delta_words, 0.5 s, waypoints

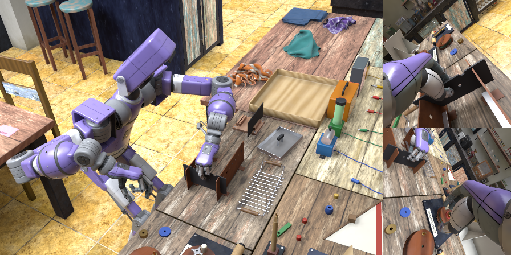R -246 910 866, 16 95 -28, 98 -11 17, 42, tips 15 18 125, 24 75 126, 6 75 125, -10 40 66. L -31 1056 1097, -1 100 -10, 47 9 88, 1, tips 15 -35 124, 24 -51 126, 9 -52 126, -10 -36 63. Base. Camera 1153, -5 60 80, 100 8 0

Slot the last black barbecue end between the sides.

R right 0 open 1t500499500i501500499m500500500r500500500 L right 6 up 42 away 12 ccw 2 tipright 1 open 39t500520500i500478500m499478500r500497502 B500500500
